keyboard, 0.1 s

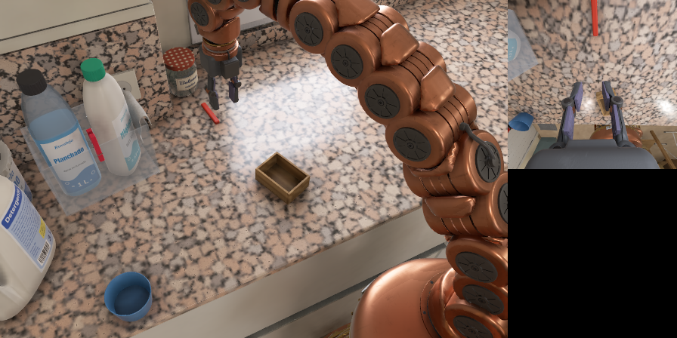R -60 682 714, 1 100 -1, 87 0 49, 34. Camera 839, 0 79 61, 100 -1 0

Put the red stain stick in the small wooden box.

> a6 f15 w17 q1
